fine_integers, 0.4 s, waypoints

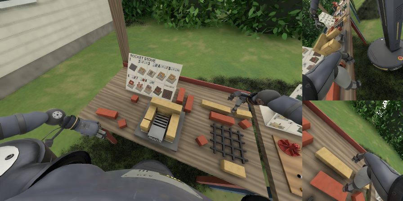R 598 -423 925, -2 0 -100, 99 -10 -1, 88, tips 15 -5 124, 24 98 126, 7 98 125, -10 40 66, -21 39 59. L 237 355 886, 0 0 -100, -14 99 0, 65, tips 15 -7 124, 24 -87 125, 6 -87 125, -10 -41 66, -21 -39 60. Base. Camera 122 15 1467, 59 12 -80, 21 -98 0
59831,-42266,92518,-23254,-21017,220,8759,1478,-467,12445,2362,9764,12572,657,9819,12504,-983,4003,6602,-2110,3881,5929,23741,35510,88591,-2213,31316,74,6521,1515,-669,12424,2410,-8681,12541,606,-8698,12521,-982,-4050,6584,-2102,-3942,5956,0,0,0

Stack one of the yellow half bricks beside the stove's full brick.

63070,-56186,87170,-23006,-21314,132,8745,1486,-458,12448,2359,9783,12568,649,9800,12577,-987,4003,6612,-2161,3878,5929,23755,35517,88587,-2212,31322,77,6525,1521,-636,12423,2408,-8702,12541,603,-8718,12524,-985,-4053,6577,-2075,-3943,5957,18,0,-2
